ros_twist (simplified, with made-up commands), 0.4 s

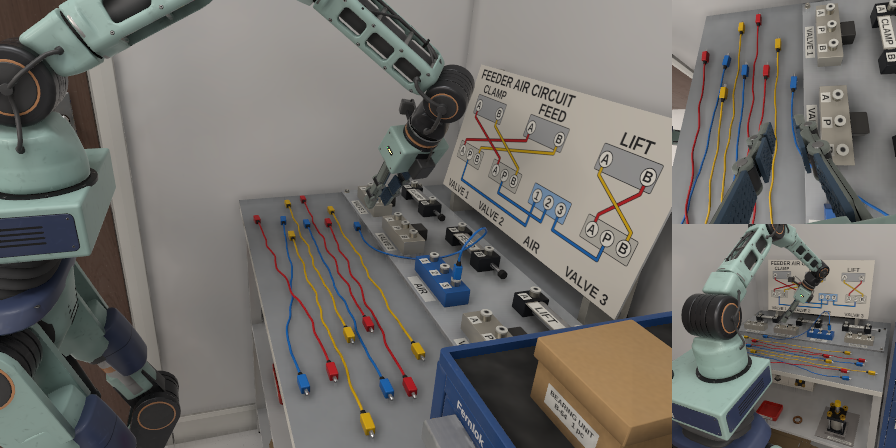R 590 76 131, -15 57 -81, 97 25 -1, 26. Base. Camera 272 -794 504, 23 87 -43, 97 -25 2

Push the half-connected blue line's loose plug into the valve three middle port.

twist: {linear: {x: -0.006, y: 0.104, z: -0.143}, angular: {x: 0.59, y: 0.07, z: -0.54}}
gripper: {position: 0.026}
cmd_vel: {linear: {x: 0.000, y: 0.000}, angular: {z: 0.000}}
